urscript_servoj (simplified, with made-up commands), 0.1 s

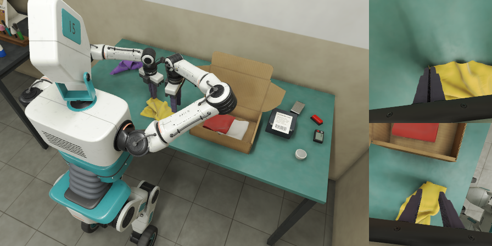R joints 132 46 -122 117 -65 79 -35, 391 -209 118, 0 0 -100, -100 -7 0, 40. L joints 95 4 -96 74 96 -86 -126, 487 -27 28, 0 0 -100, -25 -97 0, 2. Torso joints 258. Base. Camera -360 -579 1018, 58 25 -77, 40 -91 1
right: servoj([2.3076, 0.8101, -2.1364, 2.0356, -1.1310, 1.3747, -0.6026])
right: rq_move(175)
left: servoj([1.6531, 0.0780, -1.6781, 1.2883, 1.6756, -1.4935, -2.1968])
left: rq_move(250)
set_torso([0.258])
set_base([0.000, 0.000, 0.0000])

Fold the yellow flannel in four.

right: servoj([2.3086, 0.8093, -2.1356, 2.0349, -1.1296, 1.3760, -0.6024])
left: servoj([1.7091, 0.0984, -1.6792, 1.3152, 1.7258, -1.5110, -2.1590])
left: rq_move(255)
